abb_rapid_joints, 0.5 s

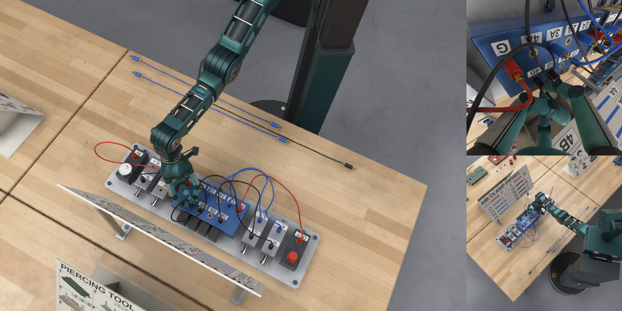R joints -54 54 38 2 -90 -60, 363 549 85, -28 61 -74, -31 67 68, 17, tips 0 30 106, 7 4 151, -11 6 153. Torso joints 691. Base. Camera 272 968 1233, -4 -44 -90, -100 4 2
MoveAbsJ [-54.2,53.9,37.6,2.3,-90.2,-60.5], vmax, fine, tool0;
g_MoveTo 16.6;
Set_thumb [0.0,29.7,105.7];
Set_index [6.8,3.9,150.6];
Set_middle [-10.7,6.2,153.1];
Set_torso [690.6];
Set_base [0.0,0.0,0.0];

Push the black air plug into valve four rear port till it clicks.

MoveAbsJ [-54.2,53.8,38.1,2.4,-90.5,-60.4], vmax, fine, tool0;
g_MoveTo 26.6;
Set_thumb [0.0,28.6,103.8];
Set_index [14.7,7.8,150.6];
Set_middle [-18.8,10.2,152.2];
